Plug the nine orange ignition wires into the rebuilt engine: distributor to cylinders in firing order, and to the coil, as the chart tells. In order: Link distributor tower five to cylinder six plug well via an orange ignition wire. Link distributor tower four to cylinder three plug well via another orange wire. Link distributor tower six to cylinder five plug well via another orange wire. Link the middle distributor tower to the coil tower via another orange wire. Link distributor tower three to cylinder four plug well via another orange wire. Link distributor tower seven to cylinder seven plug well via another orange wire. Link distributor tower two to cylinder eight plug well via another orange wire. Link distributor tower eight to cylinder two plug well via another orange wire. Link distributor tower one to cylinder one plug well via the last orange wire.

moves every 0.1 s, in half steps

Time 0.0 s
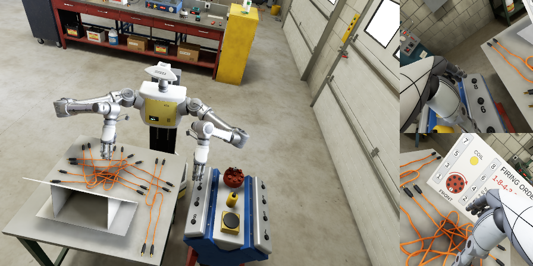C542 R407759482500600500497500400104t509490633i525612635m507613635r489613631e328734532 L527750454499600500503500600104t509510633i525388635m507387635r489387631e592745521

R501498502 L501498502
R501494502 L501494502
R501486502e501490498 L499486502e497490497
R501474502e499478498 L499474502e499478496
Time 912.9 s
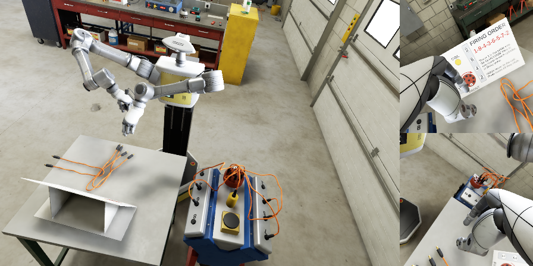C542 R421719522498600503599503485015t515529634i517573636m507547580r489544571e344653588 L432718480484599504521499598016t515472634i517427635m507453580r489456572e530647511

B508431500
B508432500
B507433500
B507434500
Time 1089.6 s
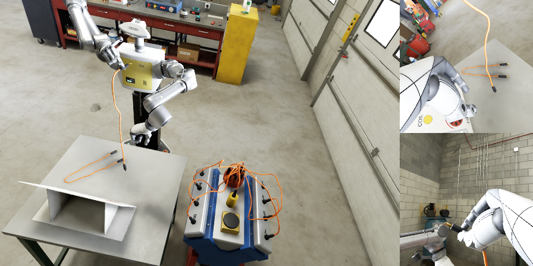C542 R425639504568550446494431428000t517539634i518559635m507548568r489547560e337605610 L453719463503600503599497488016t515472635i516427635m507453580r489457571e501664538

Rt502533484
R499498504498500501500t502533484
R499480504t502533484
R499458504t502533484
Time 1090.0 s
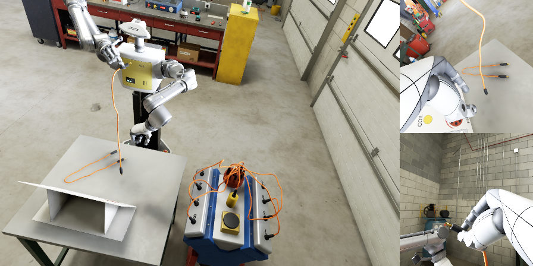C542 R425637504568550446494431428000t517539634i518559635m507548568r489547560e337605610 L453719463503600503599497488016t515472635i516427635m507453580r489457571e501664538

R499448504t502533484
R497452505t502533484
R497464503t502533484
R497476503t502533484
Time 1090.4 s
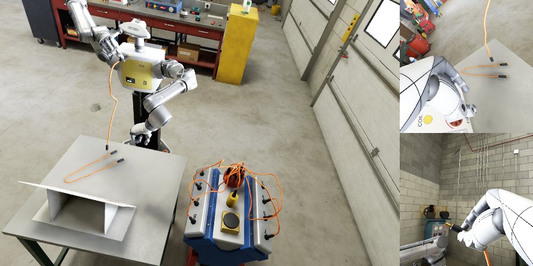C542 R425629504568550446494431428000t517539634i518559635m507548568r489547560e336604613 L453719463503600503599497488016t515472635i516427635m507453580r489457571e501664538

R499486502t502533484
Rt502533484
Rt502533484
Rt502533484
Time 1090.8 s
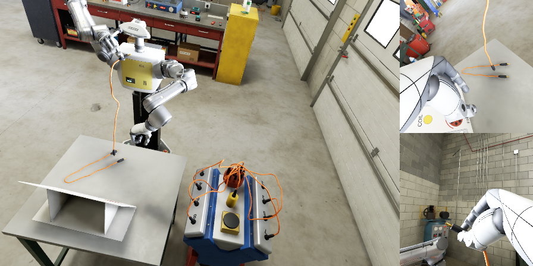C542 R425628504568550446494431428000t517539634i518559635m507548568r489547560e336604613 L453719463503600503599497488016t515472635i516427635m507453580r489457571e501664538

Rt502533484
Rt502533484
Rt502533484
Rt502533484
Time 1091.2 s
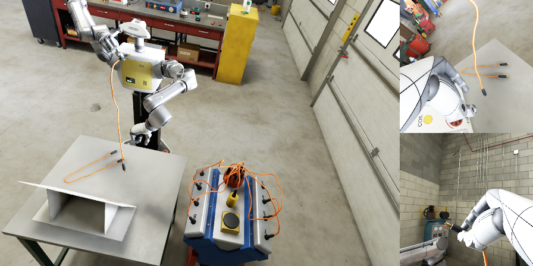C542 R425628504568550446494430428000t517539634i518559635m507548568r489547560e336604613 L453719463503600503599497488016t515472635i516427635m507453580r489457571e501664538

Rt502533484i507467481
Rt502533484
Rt502533484
Rt502533484
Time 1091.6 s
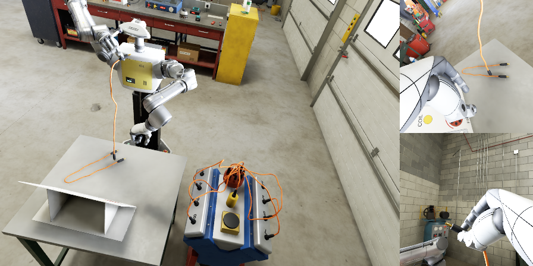C542 R425628504568550446494430428000t517539634i518559635m507548568r489547560e336604613 L453719463503600503599497488016t515472635i516427635m507453580r489457571e501664538

Rt502533484
Rt501533484
Rt501533484
Rt501533484
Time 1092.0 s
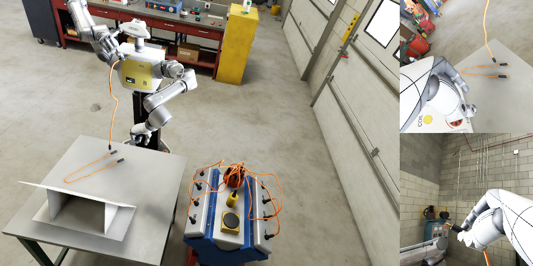C542 R425628504568550446494430428000t517539634i518559635m507548568r489547560e336604613 L453719463503600503599497488016t515472635i516427635m507453580r489457571e501664538

Rt501533484
Rt501533484
Rt501533484
Rt501533484
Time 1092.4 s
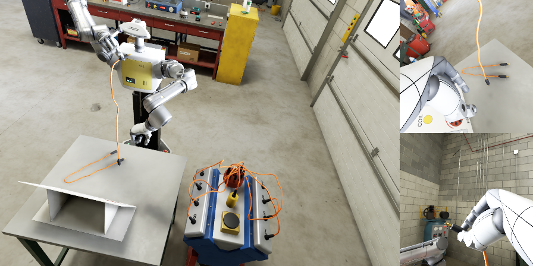C542 R425628504568550446494430428000t517539634i518559635m507548568r489547560e336604613 L453719463503600503599497488016t515472635i516427635m507453580r489457571e501664538

Rt501533484
Rt501533484
Rt501533484
Rt501533484
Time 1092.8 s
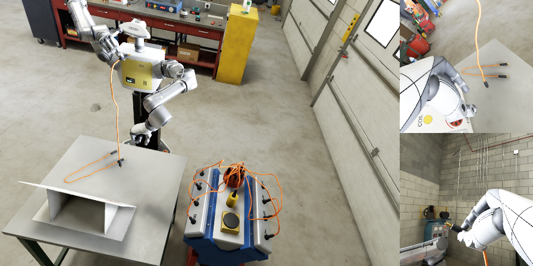C542 R425628504568550446494430428000t517539634i518559635m507548568r489547560e336604613 L453719463503600503599497488016t515472635i516427635m507453580r489457571e501664538

Rt501533484
Rt501533484
Rt501533484
Rt501533484
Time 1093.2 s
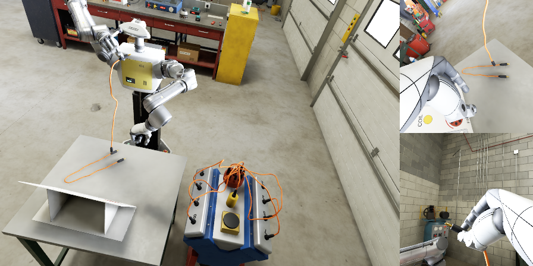C542 R425628504568550446494430428000t517539634i518559635m507548568r489547560e336604613 L453719463503600503599497488016t515472635i516427635m507453580r489457571e501664538

Rt501533484
Rt501533484
Rt501533484
Rt501533484
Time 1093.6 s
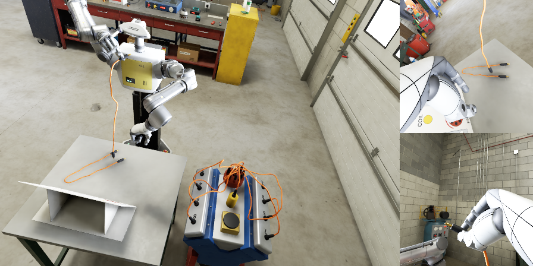C542 R425628504568550446494430428000t517539634i518559635m507548568r489547560e336604613 L453719463503600503599497488016t515472635i516427635m507453580r489457571e501664538

Rt501533484
Rt501533484
Rt501533484
Rt501533484
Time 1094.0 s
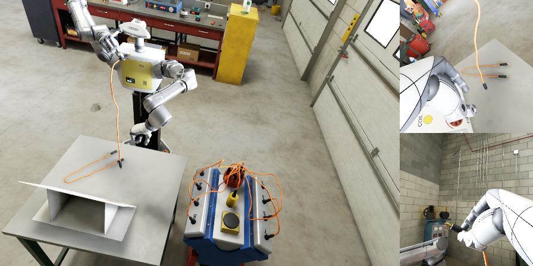C542 R425628504568550446494430428000t517539634i518559635m507548568r489547560e336604613 L453719463503600503599497488016t515472635i516427635m507453580r489457571e501664538

Rt501533484
Rt501533484
Rt501533484
Rt501533484
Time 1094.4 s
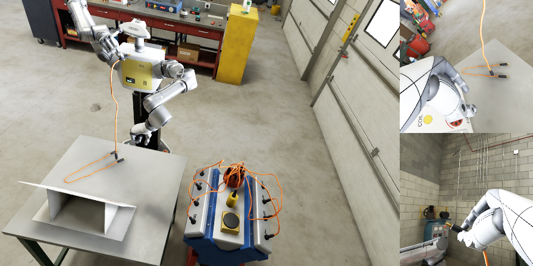C542 R425628504568550446494430428000t517539634i518559635m507548568r489547560e336604613 L453719463503600503599497488016t515472635i516427635m507453580r489457571e501664538

Rt501533484
Rt501533484
Rt501533484
Rt501533484
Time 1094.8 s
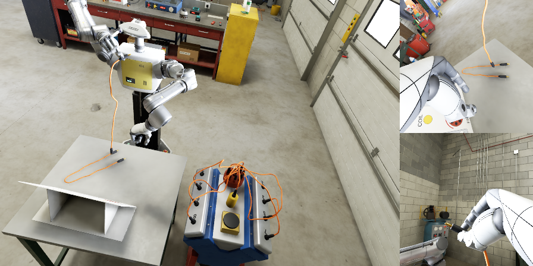C542 R425628504568550446494430428000t517539634i518559635m507548568r489547560e336604613 L453719463503600503599497488016t515472635i516427635m507453580r489457571e501664538

Rt501533484
Rt501533484
Rt501533484
Rt501533484
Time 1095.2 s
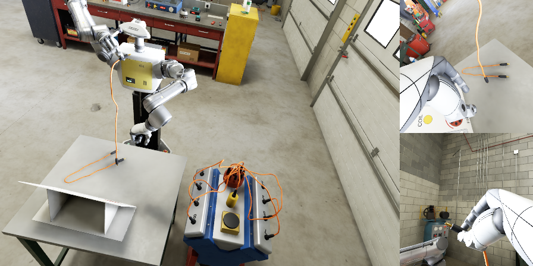C542 R425628504568550446494430428000t517539634i518559635m507548568r489547560e336604613 L453719463503600503599497488016t515472635i516427635m507453580r489457571e501664538

Rt500533484
Rt500533484
Rt500533484
Rt500533484
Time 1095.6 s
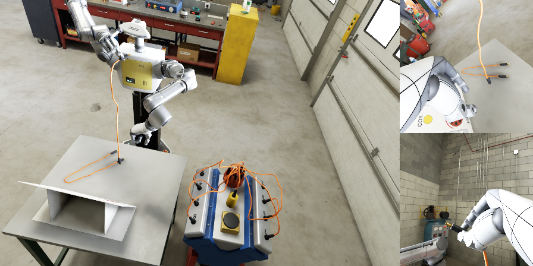C542 R425628504568550446494430428000t517539634i518559635m507548568r489547560e336604613 L453719463503600503599497488016t515472635i516427635m507453580r489457571e501664538

Rt500533484
Rt500533484
Rt500533484
Rt500533484
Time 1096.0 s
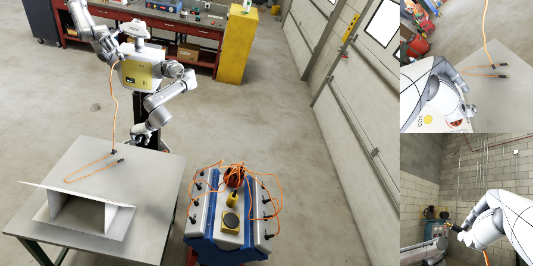C542 R425628504568550446494430428000t517539634i518559635m507548568r489547560e336604613 L453719463503600503599497488016t515472635i516427635m507453580r489457571e501664538

Rt500533484
Rt500533484
Rt500533484
Rt500533484
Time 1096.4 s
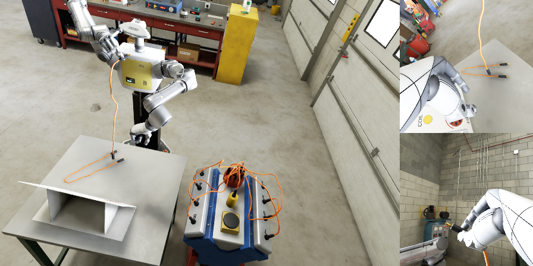C542 R425628504568550446494430428000t517539634i518559635m507548568r489547560e336604613 L453719463503600503599497488016t515472635i516427635m507453580r489457571e501664538

Rt500533484
Rt500533484
Rt500533484
Rt500533484
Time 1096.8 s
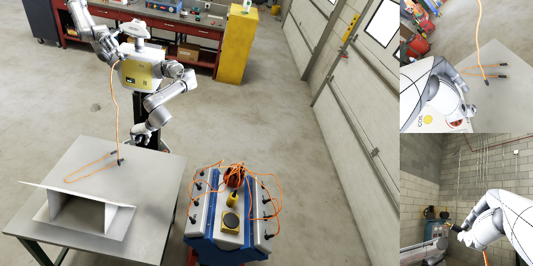C542 R425628504568550446494430428000t517539634i518559635m507548568r489547560e336604613 L453719463503600503599497488016t515472635i516427635m507453580r489457571e501664538

Rt500533484
Rt500533484
Rt500533484
Rt500533484
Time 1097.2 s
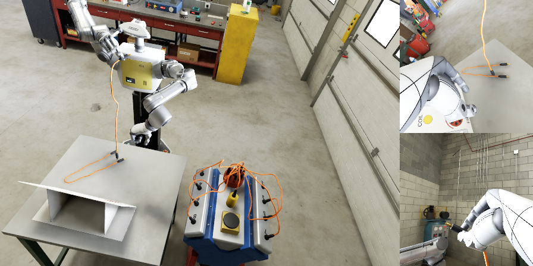C542 R425628504568550446494430428000t517539634i518559635m507548568r489547560e336604613 L453719463503600503599497488016t515472635i516427635m507453580r489457571e501664538

Rt500533484
Rt500533484
Rt500533484
Rt500533484
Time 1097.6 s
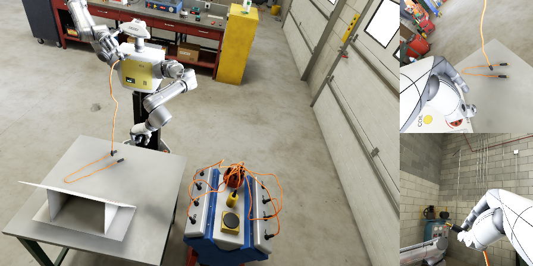C542 R425628504568550446494430428000t517539634i518559635m507548568r489547560e336604613 L453719463503600503599497488016t515472635i516427635m507453580r489457571e501664538

Rt500533484
Rt500533484
Rt500533484
Rt500533484
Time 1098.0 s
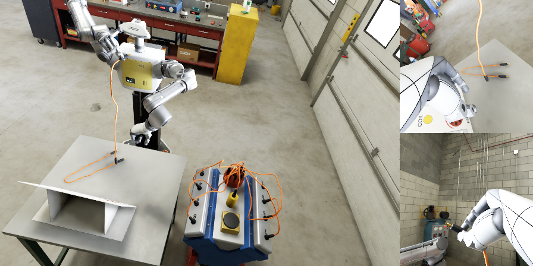C542 R425628504568550446494430428000t517539634i518559635m507548568r489547560e336604613 L453719463503600503599497488016t515472635i516427635m507453580r489457571e501664538

Rt500533484
Rt500533484
Rt500533484
Rt500533484
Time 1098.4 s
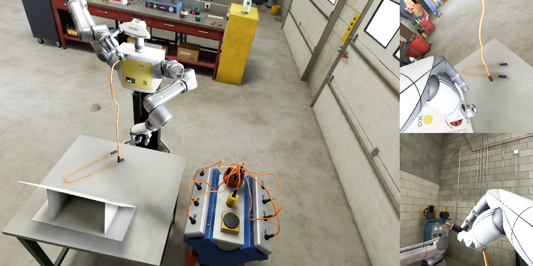C542 R425628504568550446494430428000t517539634i518559635m507548568r489547560e336604613 L453719463503600503599497488016t515472635i516427635m507453580r489457571e501664538

Rt500533484
Rt500533484
Rt500533484
Rt499533484
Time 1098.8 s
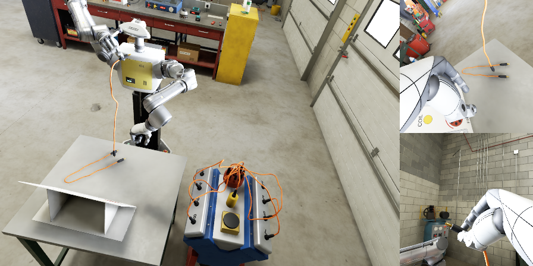C542 R425628504568550446494430428000t517539634i518559635m507548568r489547560e336604613 L453719463503600503599497488016t515472635i516427635m507453580r489457571e501664538

Rt499533484
Rt499533484
Rt499533484
Rt499533484
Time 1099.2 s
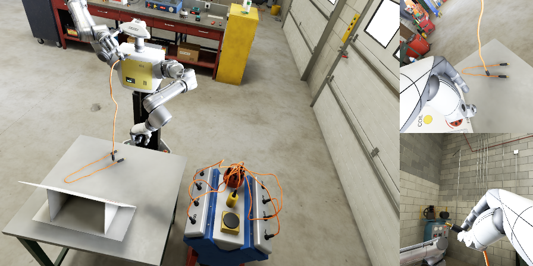C542 R425628504568550446494430428000t517539634i518559635m507548568r489547560e336604613 L453719463503600503599497488016t515472635i516427635m507453580r489457571e501664538

Rt499533484
Rt499533484
Rt499533484
Rt499533484
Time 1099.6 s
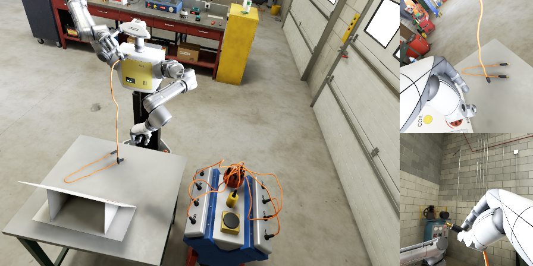C542 R425628504568550446494430428000t517539634i518559635m507548568r489547560e336604613 L453719463503600503599497488016t515472635i516427635m507453580r489457571e501664538

Rt499533484
Rt499533484
Rt499533484
Rt499533484
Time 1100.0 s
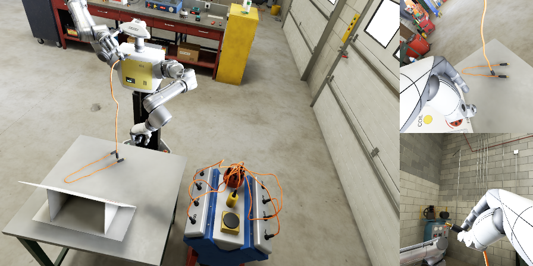C542 R425628504568550446494430428000t517539634i518559635m507548568r489547560e336604613 L453719463503600503599497488016t515472635i516427635m507453580r489457571e501664538

Rt499533484
Rt499533484
Rt499533484
Rt499533484
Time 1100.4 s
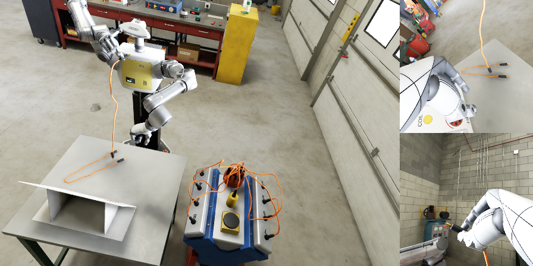C542 R425628504568550446494430428000t517539634i518559635m507548568r489547560e336604613 L453719463503600503599497488016t515472635i516427635m507453580r489457571e501664538

Rt499533484
Rt499533484
Rt499533484
Rt499533484
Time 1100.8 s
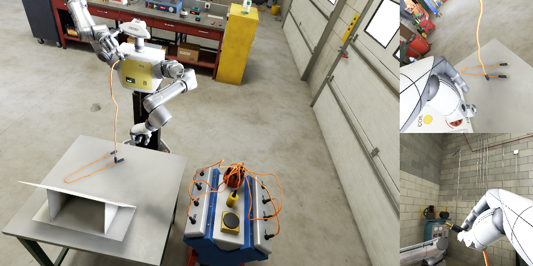C542 R425628504568550446494430428000t517539634i518559635m507548568r489547560e336604613 L453719463503600503599497488016t515472635i516427635m507453580r489457571e501664538

Rt499533484
Rt499533484
Rt499533484
Rt499533484
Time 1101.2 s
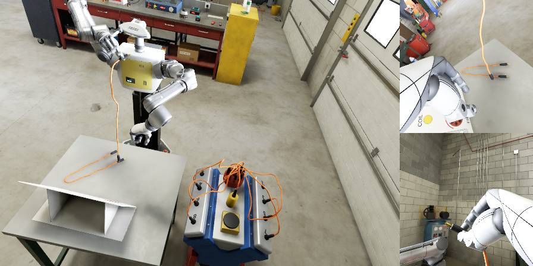C542 R425628504568550446494430428000t517539634i518559635m507548568r489547560e336604613 L453719463503600503599497488016t515472635i516427635m507453580r489457571e501664538

Rt499533484
Rt499533484
Rt499533484
Rt499533484
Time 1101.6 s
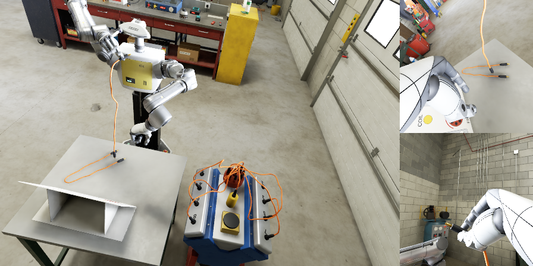C542 R425628504568550446494430428000t517539634i518559635m507548568r489547560e336604613 L453719463503600503599497488016t515472635i516427635m507453580r489457571e501664538

Rt499533484
Rt499533484
Rt499533484
Rt499533484
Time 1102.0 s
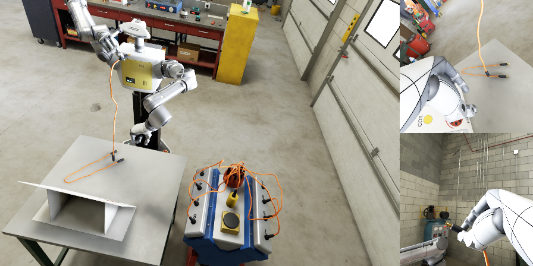C542 R425628504568550446494430428000t517539634i518559635m507548568r489547560e336604613 L453719463503600503599497488016t515472635i516427635m507453580r489457571e501664538

Rt499533484
Rt499533484
Rt498533484
Rt498533484
